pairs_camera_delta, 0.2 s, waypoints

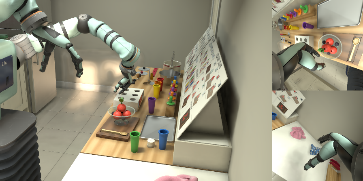R -191 -51 760, -3 93 36, 98 10 -16, 81, tips 13 -10 103, 18 89 104, 3 90 105. L -83 3 1389, -62 77 15, -47 -21 -86, 16, tips 13 -19 105, 13 -60 106, 5 -37 63. Base. Camera 697, 3 -93 -36

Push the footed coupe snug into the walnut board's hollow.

R: position x=+0 y=+0 z=+0 rotation rx=+0.0 ry=+0.0 rz=+0.1 | L: position x=+14 y=-4 z=+23 rotation rx=-3.0 ry=-10.7 rz=-3.6 grip=+1 thumb thumb_x=+0 thumb_y=+1 thumb_z=+0 index index_x=+0 index_y=-1 index_z=+0 middle middle_x=+0 middle_y=+0 middle_z=+0 | base forward=+0 left=-1 turn_left=+0.0
